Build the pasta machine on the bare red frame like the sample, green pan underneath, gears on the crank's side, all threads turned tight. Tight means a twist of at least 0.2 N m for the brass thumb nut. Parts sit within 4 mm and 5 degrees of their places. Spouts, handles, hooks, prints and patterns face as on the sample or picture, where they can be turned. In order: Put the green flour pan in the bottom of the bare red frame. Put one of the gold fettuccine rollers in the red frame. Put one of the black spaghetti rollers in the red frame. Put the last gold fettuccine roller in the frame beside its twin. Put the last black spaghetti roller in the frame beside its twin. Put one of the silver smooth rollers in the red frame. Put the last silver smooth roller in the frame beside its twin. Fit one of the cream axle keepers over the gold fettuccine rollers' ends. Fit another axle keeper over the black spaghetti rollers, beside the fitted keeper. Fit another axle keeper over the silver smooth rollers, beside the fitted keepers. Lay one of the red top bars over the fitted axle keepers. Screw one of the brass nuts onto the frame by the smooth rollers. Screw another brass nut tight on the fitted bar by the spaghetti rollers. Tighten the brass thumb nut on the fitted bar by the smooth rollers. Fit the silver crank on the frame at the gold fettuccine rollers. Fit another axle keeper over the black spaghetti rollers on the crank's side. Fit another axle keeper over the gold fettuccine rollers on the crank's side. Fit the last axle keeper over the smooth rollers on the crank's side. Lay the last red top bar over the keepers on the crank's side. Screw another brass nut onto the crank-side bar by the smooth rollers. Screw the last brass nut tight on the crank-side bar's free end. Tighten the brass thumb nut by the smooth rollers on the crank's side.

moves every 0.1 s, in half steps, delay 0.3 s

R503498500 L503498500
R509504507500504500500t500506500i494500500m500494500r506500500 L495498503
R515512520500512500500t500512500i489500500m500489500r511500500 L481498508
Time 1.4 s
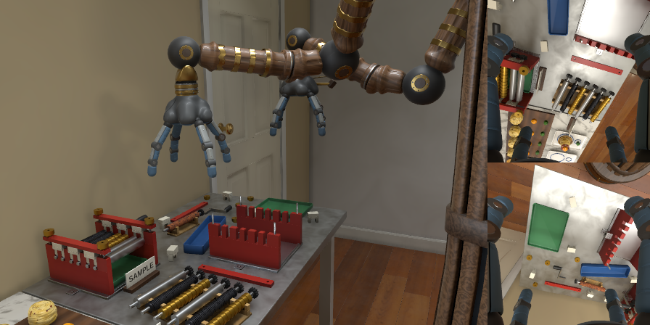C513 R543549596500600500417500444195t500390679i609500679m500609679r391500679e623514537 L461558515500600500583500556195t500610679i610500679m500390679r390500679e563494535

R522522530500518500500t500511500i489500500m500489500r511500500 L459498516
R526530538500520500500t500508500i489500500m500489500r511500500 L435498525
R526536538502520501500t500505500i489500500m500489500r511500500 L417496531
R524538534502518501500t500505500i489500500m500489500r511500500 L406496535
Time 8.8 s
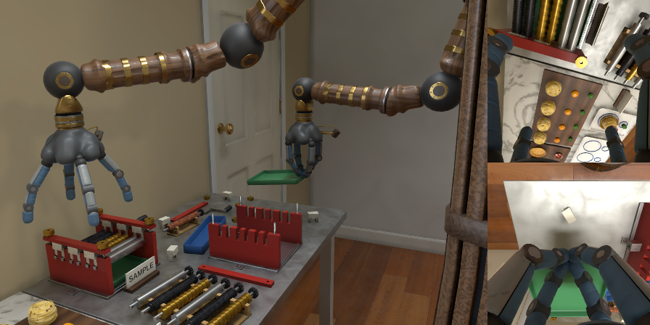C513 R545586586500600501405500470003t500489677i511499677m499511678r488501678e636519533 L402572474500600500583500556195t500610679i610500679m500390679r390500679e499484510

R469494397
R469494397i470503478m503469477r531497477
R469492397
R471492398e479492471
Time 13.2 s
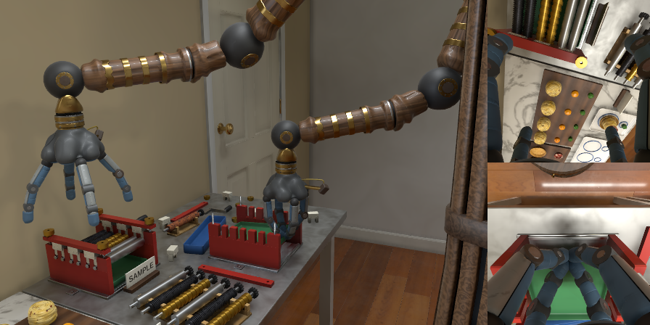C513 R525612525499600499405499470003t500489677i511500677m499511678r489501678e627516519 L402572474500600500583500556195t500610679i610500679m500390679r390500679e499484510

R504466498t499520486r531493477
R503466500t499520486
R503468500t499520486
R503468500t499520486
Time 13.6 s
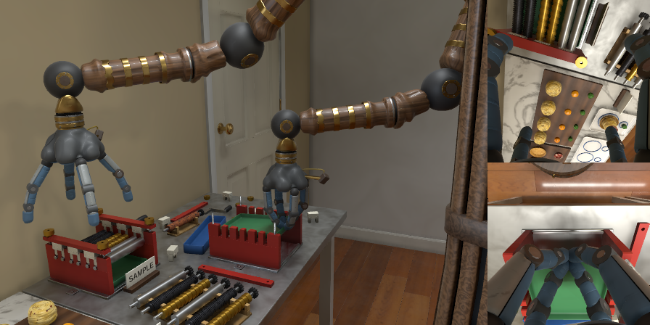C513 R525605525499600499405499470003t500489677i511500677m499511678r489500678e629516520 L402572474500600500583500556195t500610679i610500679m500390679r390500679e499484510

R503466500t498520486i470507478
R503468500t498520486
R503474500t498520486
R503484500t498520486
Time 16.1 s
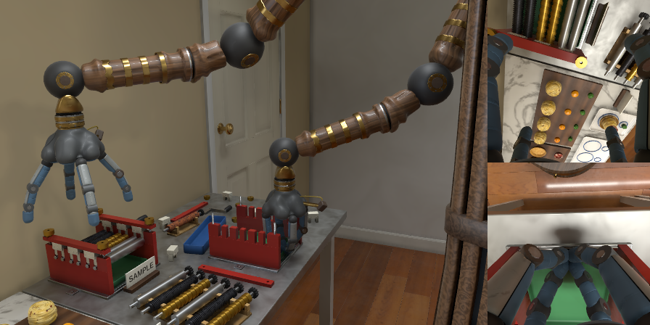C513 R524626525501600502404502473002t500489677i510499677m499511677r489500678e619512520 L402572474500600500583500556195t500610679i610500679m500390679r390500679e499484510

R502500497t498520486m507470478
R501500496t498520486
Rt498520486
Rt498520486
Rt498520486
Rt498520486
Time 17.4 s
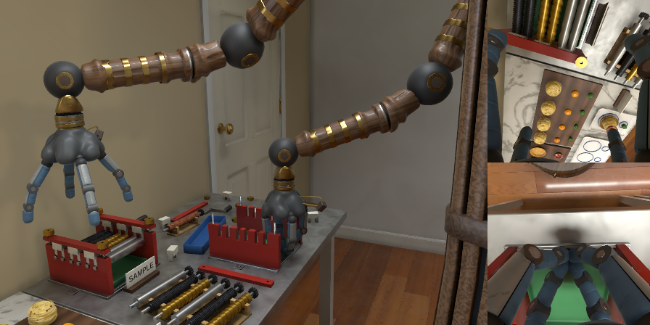C513 R524626524501600502404501473002t500489677i510499677m499511677r489500678e619512519 L402572474500600500583500556195t500610679i625500672m500390679r375500672e499484510

Rt500520486i472510479m508471478r531489476
Ri472511479r530489476 Li503500497r497500497
Rt500515489i479505485m505478484r523495483 Li504500496r496500496
Rt500504497i493504496m504493496r507496496
Rt500498500i502502500m502502500r498498500
Rt500498500i503502500m502503500r497498500 Li503500497r495500496
Rt500497500i503502500m502503500r497498500
Rt500497500i503502500m502503500r497498500 Lr497500497
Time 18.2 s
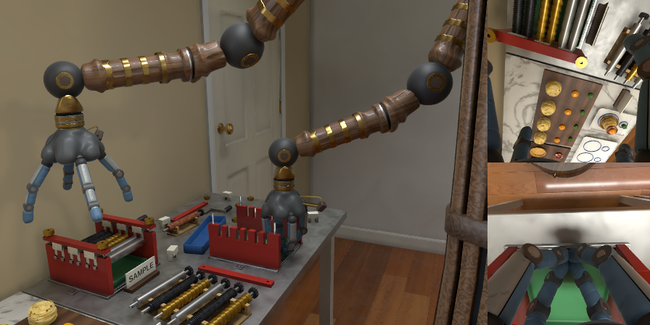C513 R524626524501600502404501473004t500488677i511499677m499511677r488500678e619512519 L402572474500600500583500556195t500610679i643500660m500390679r357500660e499484510

Rt500494500i507501500m501506500r494499500 Li503500497
Rt500490501i513501501m501513501r488500500 Lr501500500
Ri514501502r490500501 Li503500497
Rt500494501i510500502m500507501 Li503500497
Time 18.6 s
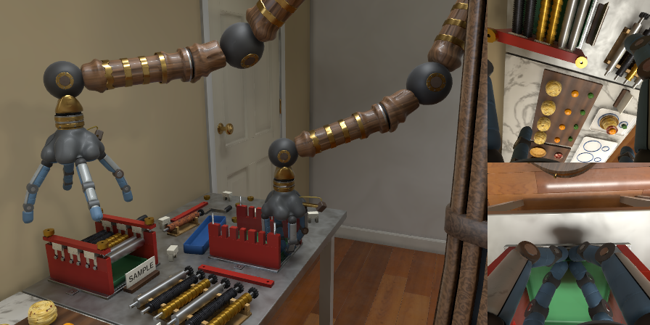C513 R524626524501600502404502473012t500484677i515500677m500515677r484499678e619512519 L402572474500600500583500556195t500610679i642500661m500390679r353500657e499484510

Ri507500502m500502501r498500501 Li503500497r499500500
Ri504499502m499499500r500501500 Li503500497r500500501
Ri504499502m499499500 Li506500494r500500501
Rt500501500
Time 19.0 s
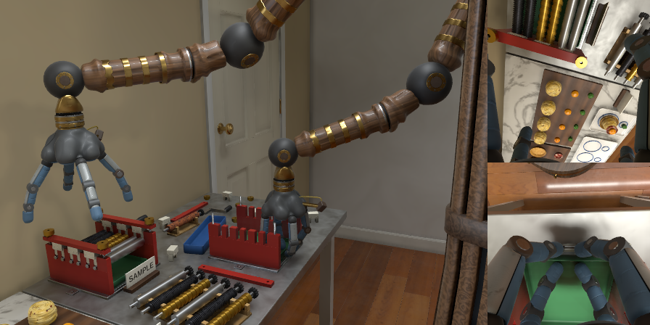C513 R524626524501600503404502473033t500474678i526501678m501526678r474499679e619512519 L402571474500600500583500556195t500610679i640500663m500390679r355500657e499484510

R503498500i503499502
R504484498e502500491 Lr499500499
R504464498i502499502
R504436498i499500500
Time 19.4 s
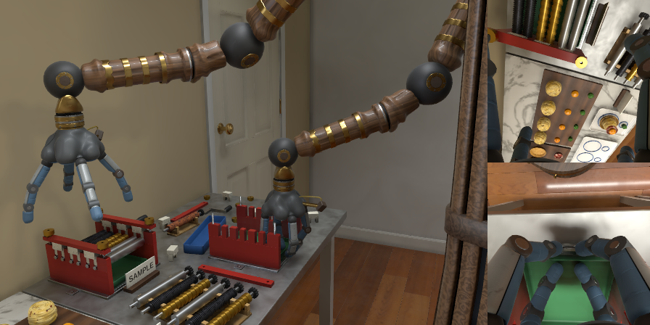C513 R524626524501600502404502473032t500474679i527500678m500526678r474500679e619512519 L402572474500600500583500556195t500610679i640500663m500390679r355500659e499484510

R502412501i497501499
R503398500
R505394504 L506498499
R518402516 L518506496500498500500
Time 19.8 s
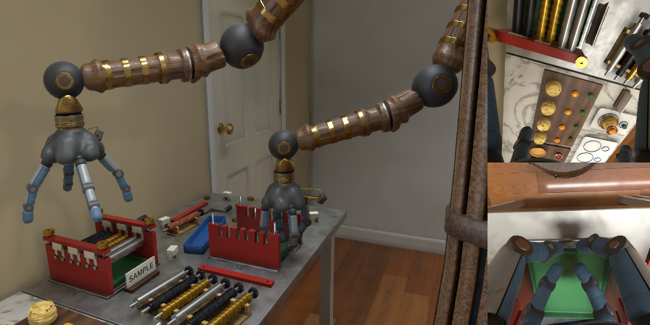C513 R524615524501600502404502473031t500475678i528499680m500526678r474500679e625515518 L402572474500600500583500556195t500610679i640500663m500390679r355500659e499484510

R535416533 L536514493500494500500
R554442555 L563524488498488499500
R568466572498500499500 L584536484497486498500
R578480579 L599544481497484498500e569540513
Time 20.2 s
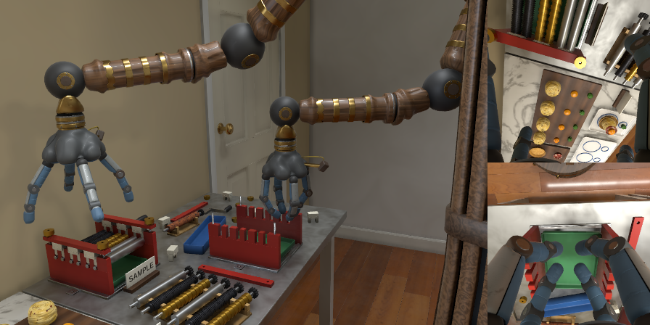C513 R527593527501600503404501473031t500475678i526500679m500526678r474500679e632518520 L404573474501600500582500557195t500610679i640500663m500390679r355500659e502486511

R581484582 L606546479497482498500e573540514
R581484584 L607548477497480498500e575540508
R580484583 L607552477497482495500e575536505
R580484583500500500500 L606550479497482495500e572530506
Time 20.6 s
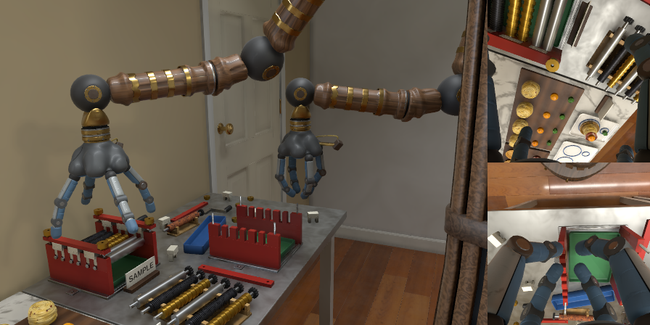C513 R541586542501600502404501473031t500475678i526500679m500526678r474500679e646522526 L423581470502600498575500566195t500610679i640500663m500390679r355500659e518496515

R580484583 L603548479497482495500e569524506
R581484582 L593546482498484496500e558516505
R579484580498502499500 L578548485498486496500
R573486575 L550558491
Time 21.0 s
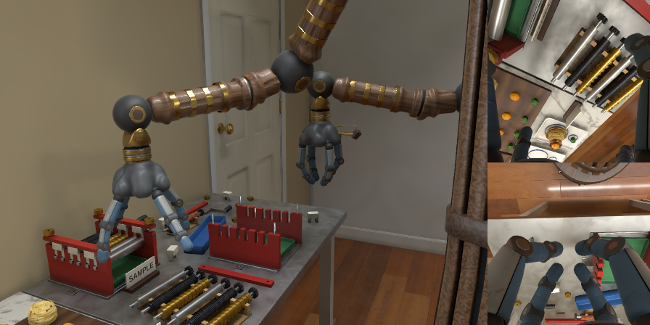C513 R559582561500600501404500473031t500475678i526500679m500526678r474500679e660523531 L446593466504600496564501576195t500610679i640500663m500390679r355500659e536503516

R563488565 L524564496500496497500
R545490546 L510554497
R526492528 L504538498
R516498512 L503518500
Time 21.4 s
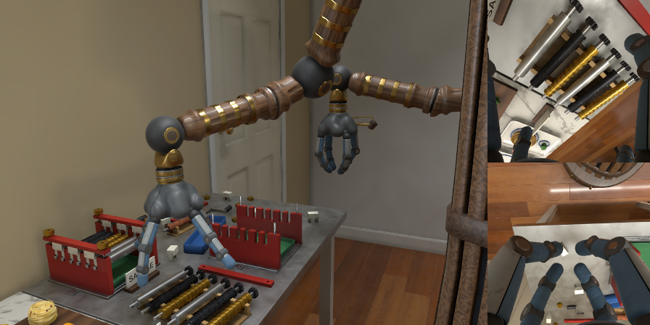C513 R575579578500600500404500474031t500475678i526500679m500526678r474500679e668524533 L460605463506600495558501581195t500610679i640500663m500390679r355500659e543506515

R508500503
L503498500
hold
L503500500
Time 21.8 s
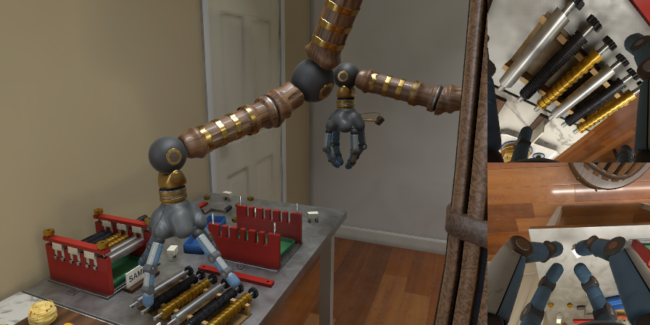C513 R580578584500600500404501474031t500475678i526500679m500526678r474500679e670524533 L461612463507600495557500582195t500610679i640500663m500390679r355500659e542507513

L503512500
L502526501
L503536500
L503540500
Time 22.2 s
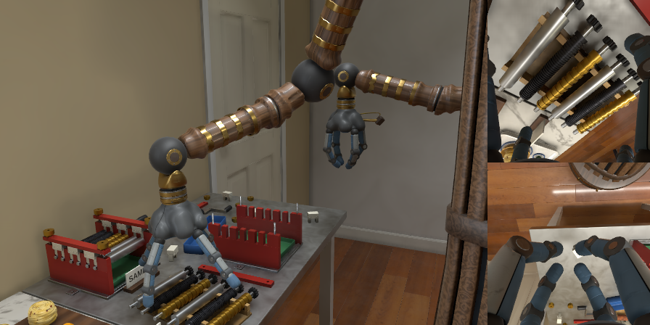C513 R580578584501600501403501474031t500475678i526500679m500526678r474500679e670524533 L461614463507600495557500582195t500610679i640500663m500390679r355500659e542507512

L503532500
L502520501
L503508500
hold
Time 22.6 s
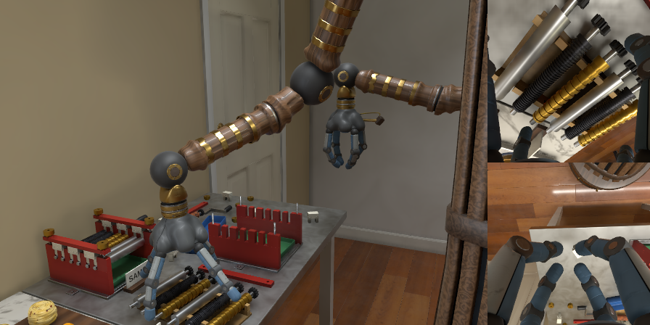C513 R580578584501600501403501474031t500475678i526500679m500526678r474500679e670524533 L461622463507600495557500582195t500610679i640500663m500390679r355500659e541509509

hold
Lt500495501m500507502r499500499
Lt500485504i503500498m500522506r502500502
Lt500475505i499500501m500537507r506500505
Lt500474506i495500504m500540507r509500507
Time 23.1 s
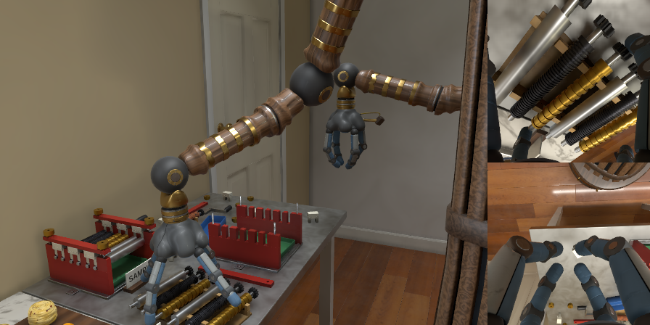C513 R580578584501600501403501474031t500475678i526500679m500526678r474500679e670524533 L461623463507600495557500582195t500609679i640500663m500390679r355500659e541509508

Lt500475505i492500506m500539506r509500507
Lt500477505i492500506m500536507r506500504
L503496500t500478504i494500504m500535506r503500502
L503482500t500479504i494500504m500533506
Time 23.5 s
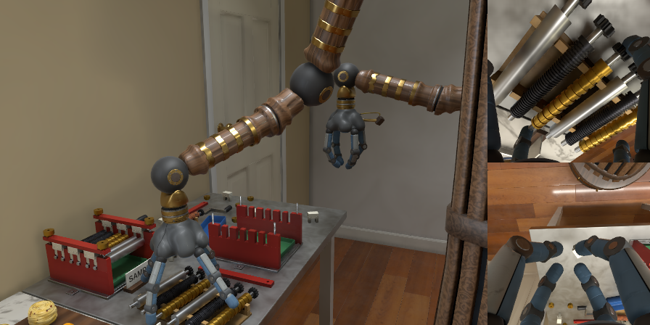C513 R580578584501600501403501474031t500475678i526500679m500526678r474500679e670524533 L461623463507600495557500582195t500607680i636500666m500392679r367500668e541509508

L502462501t500480504i495500503m500532506
L503434505t500481504i495500503m500530506
L509414515t500482504i496500503m500529506r498500498e514480544
L524414537500498500500t500481505i496500502m500530506e525472558
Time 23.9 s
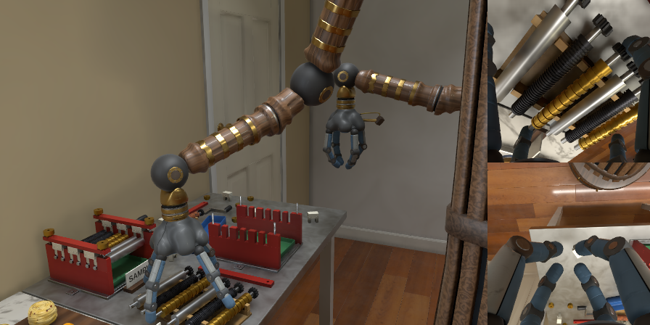C513 R580578584501600501403501474031t500475678i526500679m500526678r474500679e669524533 L461620463507600495557500582195t500606679i629500671m500392679r373500672e542508510

L536428561502496501500t500477505i498500501m500536506
L545448579502496501500t500475505i501500499m500538506
L552464586500496500500i498500501
L553470590500494500500
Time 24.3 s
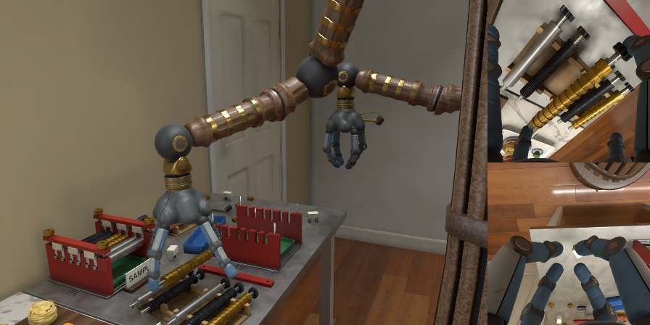C513 R580578584501600501403501474031t500475678i526500679m500526678r474500679e670523533 L465603471505600496556500583194t500607679i624500674m500393679r377500674e549503522

L552472592502494501500
L552472592502496501500
L552472592502496501500
L552472592502496501500
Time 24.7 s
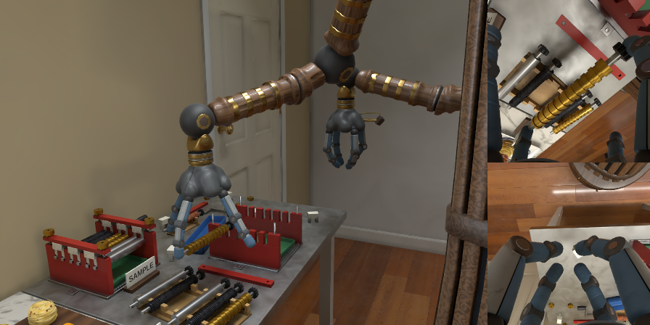C513 R580578584501600501403501474031t500475678i526500679m500526678r474500679e670523533 L476596491503600497553501585194t500606679i622500675m500393679r377500675e563494535

L552472592502496501500
L552472589502494501500
L552472589
L548474584502496501500
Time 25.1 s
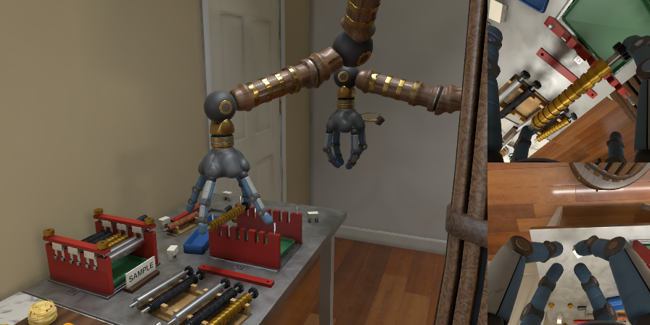C513 R580578584501600501403501474031t500475678i526500679m500526678r474500679e670523533 L487590511502600498550501586194t500606679i622500675m500393679r377500675e578484545

L545482579502496501500
L538506565502496501500
L527534549
L515554527503500500500
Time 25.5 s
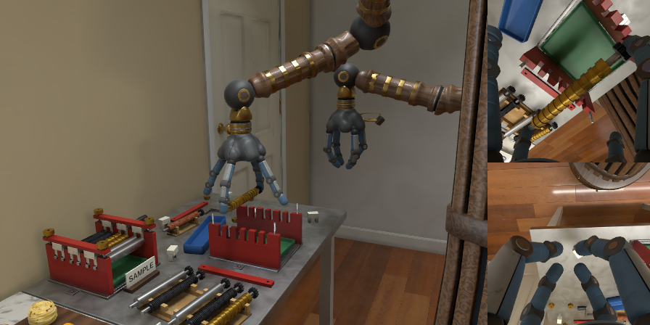C513 R580578584501600501403501474031t500475678i526500679m500526678r474500679e670523533 L497585531500600499547501588194t500606679i622500675m500393679r377500675e590473551

L504562508
L500554497
L501536496
L501516496
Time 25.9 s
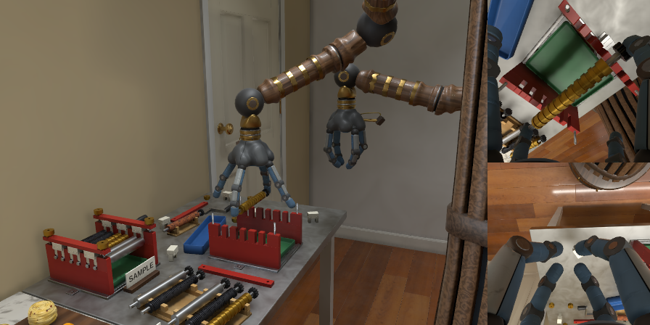C513 R580578584500600500403501474031t500475678i526500679m500526678r474500679e670523533 L501596538500600500546500589194t500607679i622500675m500393679r377500675e591475550

Lt500476505i499500500m500537506r494500496
hold
Li498500501
L500498500i497500501
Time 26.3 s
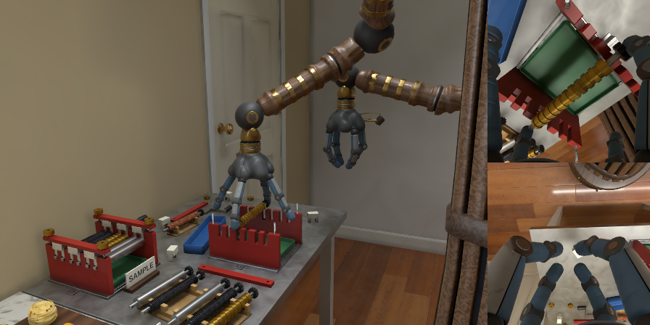C513 R580578584501600501403501474031t500475678i526500679m500526678r474500679e670523533 L501602538500600500546500589194t500607679i621500675m500393679r377500675e590478548

hold
L501506498
L501520498499500502500i497500501
L500530500
L500536500
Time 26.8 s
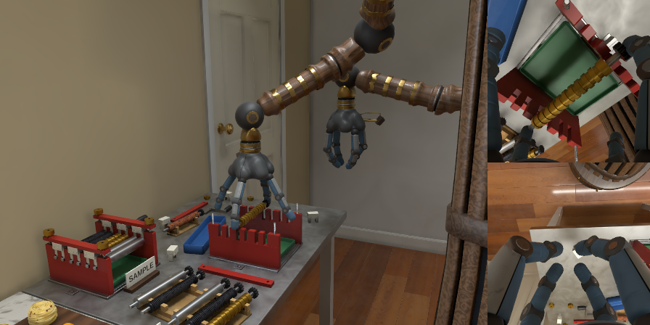C513 R580578584501600500403501474031t500475678i526500679m500526678r474500679e670523533 L501602538500600500546500589194t500607679i618500676m500393679r376500674e590478548

L500532497
L500524497
L501512498
hold
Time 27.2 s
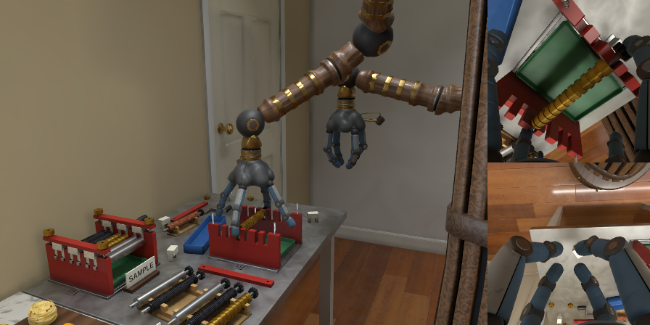C513 R580578584501600501403501474031t500475678i526500679m500526678r474500679e670523533 L501610538500600499546501589194t500607679i615500677m500393679r376500674e588481545

L501498498
hold
hold
Lt500477505m500536507
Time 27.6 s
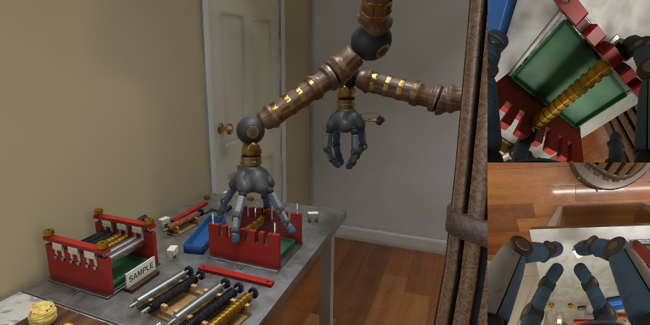C513 R580578584501600500403501474031t500475678i526500679m500526678r474500679e670523533 L501612538499600500546501589194t500607679i615500677m500393679r376500674e587482545

hold
L498500499
hold
Lt500476505m501538506
L500498497
hold
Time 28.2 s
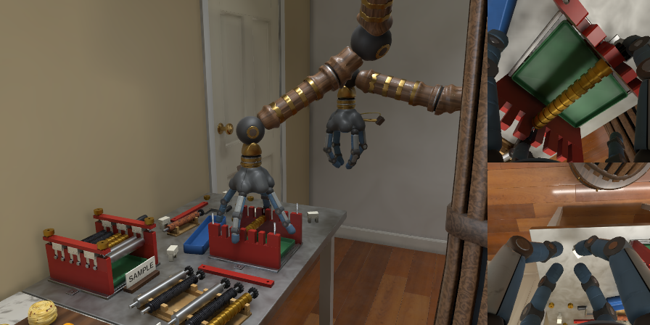C513 R580578584501600501403501474031t500475678i526500679m500526678r474500679e670523533 L501612538500600500547500589194t500607679i615500677m499392679r376500674e587483545

L498500499t500481504m501529506r496500497
Lt500494502m500509503r498500499
Lt500501500m500499500r499500500
Lt500500501
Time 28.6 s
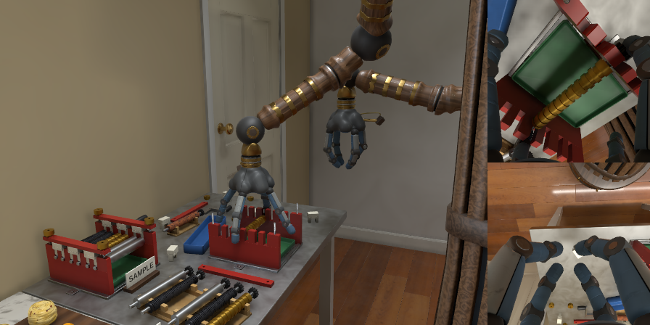C513 R580578584501600500403501474031t500475678i526500679m500526678r474500679e670523533 L501612538500600500546500589195t500607679i615500677m500392679r377500675e587483545

L500496497t500499500
L500482497r501500500
L501462496i506500497r496500498
L501434493r497500499
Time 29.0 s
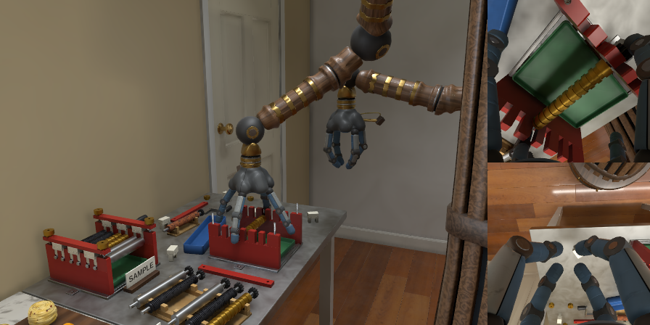C513 R580578584501600500403501474031t500475678i526500679m500526678r474500679e670523533 L501612538499600500546501589195t500609679i615500677m499390679r376500674e587482545

L498414483i506500497
L487418452500502500500t500501500i514500492r489500492
L479438420502504501500t500502500i516500491m500499500r492500494
R500498497 L472472397502504501500i515500490r485500489
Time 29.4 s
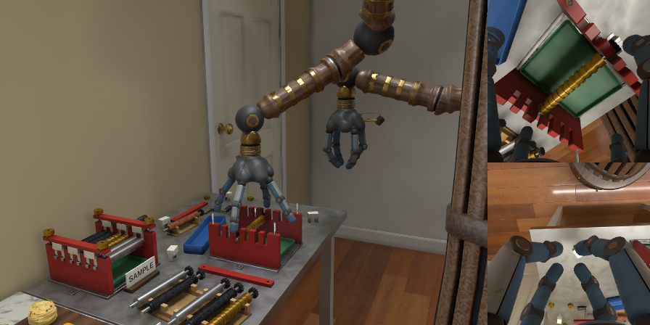C513 R580578584501600500403501474031t500475678i526500679m500526678r474500679e670523533 L500599536499600500546501589195t500607679i621500674m499391679r373500673e591477548

L471504385500504503500t500501500i513500490r489500491
L470520382500504503500i510500492
L469522384502504501500r495500496
L469520384502504501500r494500495
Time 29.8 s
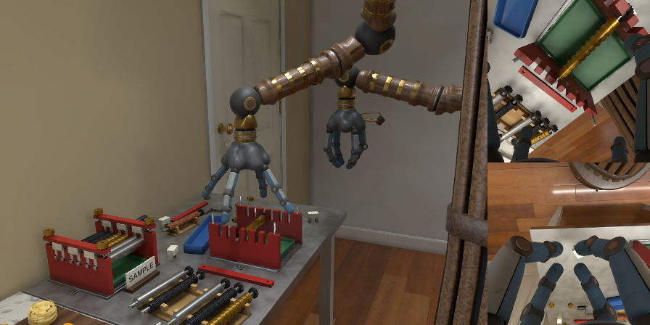C513 R580578584501600500403501474031t500475678i526500679m500526678r474500679e670523533 L494592513497600501550501587195t500610679i640500662m499390679r363500665e589482545

L471520385500504503500i501500499r495500496
L472522387502504504500r495500496
L471522385502506504500r495500496
L471520385r495500496
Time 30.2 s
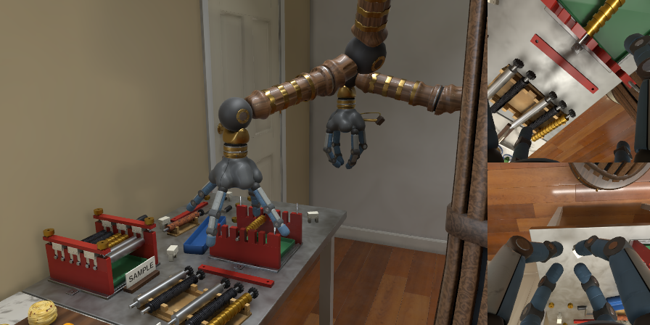C513 R580578584501600500403501474031t500475678i526500679m500526678r474500679e670523533 L488596491496600502552501585195t500610679i645500658m499390679r360500663e579494535

L471520388502504504500e459552427
L475518399502504504500r498500498e466548427
L480518413500504503500r498500498e471538434
L485524438502502501500
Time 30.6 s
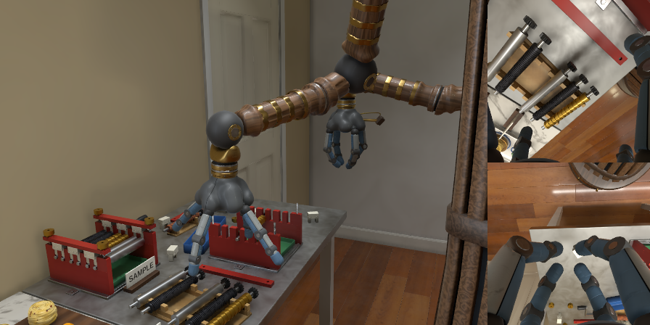C513 R580578584501600501403501474031t500475678i526500679m500526678r474500679e670523533 L481601466494600503555500583195t500610679i646500658m499390679r356500659e569506520

L491532460r497500497
L498536480500500503500
L502532494
L503516502
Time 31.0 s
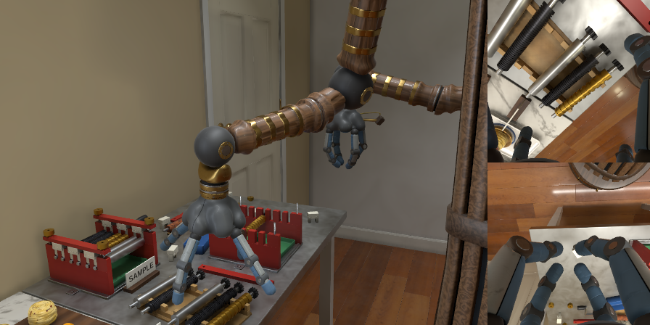C513 R580578584501600501403501474031t500475678i526500679m500526678r474500679e669523533 L477609451494600505557500582195t500610679i646500658m499390679r356500660e564513507

L503502500
Lr496500496
hold
hold
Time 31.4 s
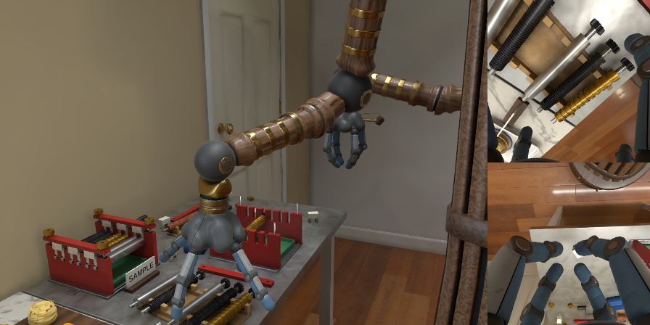C513 R580578584501600501403501474031t500475678i526500679m500526678r474500679e669523533 L477612451493600505557500582195t500610679i646500658m499390679r357500660e564514506

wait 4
L503514502
L503530502501502498500
L502540501
L503542500
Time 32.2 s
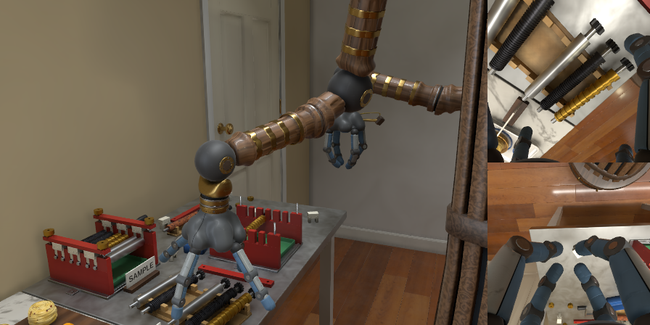C513 R580578584501600501403501474031t500475678i526500679m500526678r474500679e669523533 L477613451493600505557500582195t500610679i646500658m499390679r357500660e564514506

L503534500e500508484
L503522500
L501508498
Lm501501500
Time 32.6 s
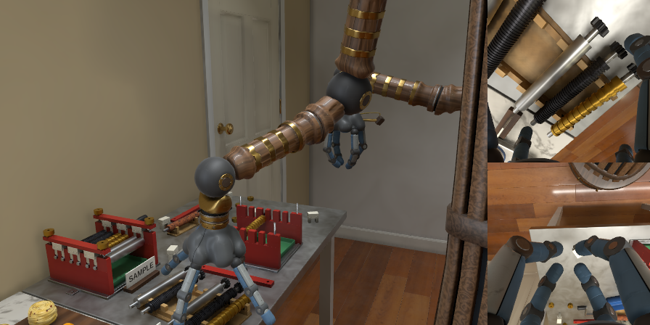C513 R580578584501600501403501474031t500475678i526500679m500526678r474500679e669524533 L478622451494600505557499582195t500610679i646500658m499390679r357500660e563515503

hold
hold
hold
Lt500490503i498500502m500514504r499500499
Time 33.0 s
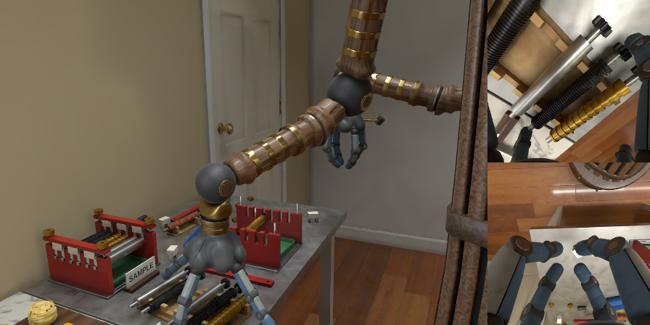C513 R580578584501600501403501474031t500475678i526500679m500526678r474500679e669524533 L477623451493600505557500582195t500610679i646500658m500390679r357500660e563516502

Lt500479505i493500506m500530507r503500502
Lt500471506i492500506m500543507r506500505
Li492500506m500541507r507500506
Lt500475505i492500506r506500504
Lt500476505i492500505m500539507r505500503
L503490500t500477505i492500505m500537507r504500503
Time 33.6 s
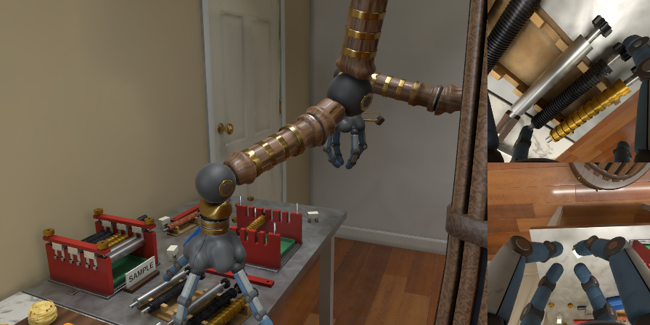C513 R580578584501600501403501474031t500475678i526500679m500526678r474500679e669524533 L477623451493600505557500582195t500607680i639500663m500392679r364500666e563515502

L503476500t500478504i492500505m500536506r507500504
L503452502i492500505
L502426507t500479504i492500505m500535506r503500502
L506416525i491500504m500534506r504500502e515482540
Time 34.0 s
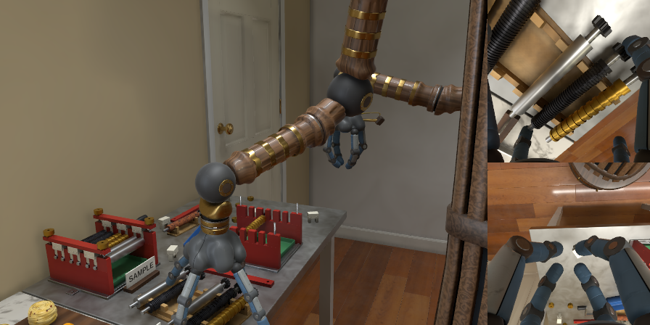C513 R580578584501600501403501474031t500475678i526500679m500526678r474500679e669524533 L478622451493600505557500582195t500607680i629500670m500392679r369500670e563515503

L511422547498498499500i493500503e522476550
L517438572500496497500t500476505i495500502m500535506r502500501
L519458589500496497500m500536506r502500501
L520470597498496499500r502500501
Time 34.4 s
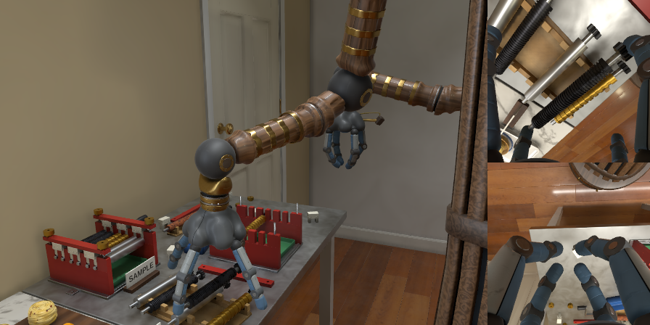C513 R580578584501600501403501474031t500475678i526500679m500526678r474500679e669524533 L479605457493600505557500582194t500607679i618500676m500393680r378500675e566511512

L519474599497496498500t500475505m500537506
L520474600498496496500t500476505e534456554
L520474597500496497500m500536506r502500500
L520476597500496497500
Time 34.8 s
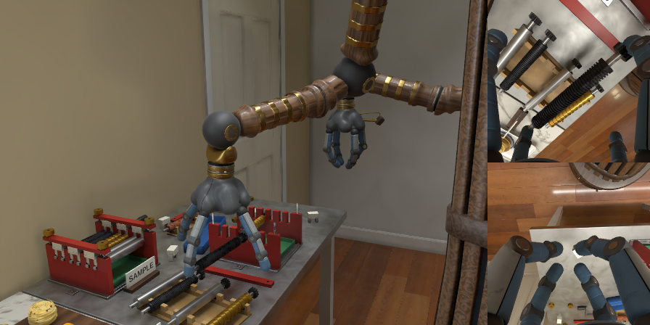C513 R580578584501600501403501474031t500475678i526500679m500526678r474500679e669524533 L482598475494600504555500584194t500607679i616500677m500393680r379500675e573501527

L520476600500496497500t500477505m500535506r502500501
L519474599498496499500m500534506r503500501
L519474599500496497500
L520474597500496497500
